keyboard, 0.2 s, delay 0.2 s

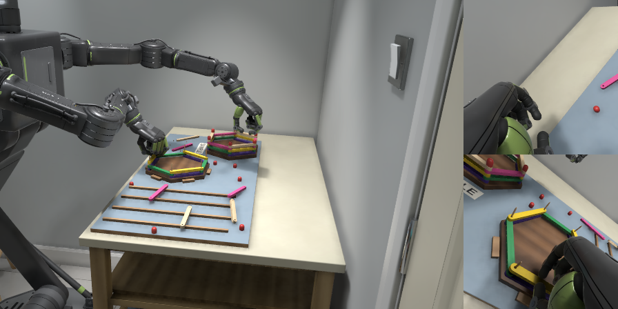R -234 508 1357, 3 100 6, 99 -2 -12, 1, tips 17 35 106, 18 57 108, 6 45 62, -10 43 56, -22 42 51. L 70 418 1374, -5 99 -10, -88 0 47, 8, tips 17 -30 107, 18 -64 108, 6 -44 74, -10 -40 66, -21 -39 60. Base. Camera 557, 2 34 94, 100 -5 0

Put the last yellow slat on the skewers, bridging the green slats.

R> x1
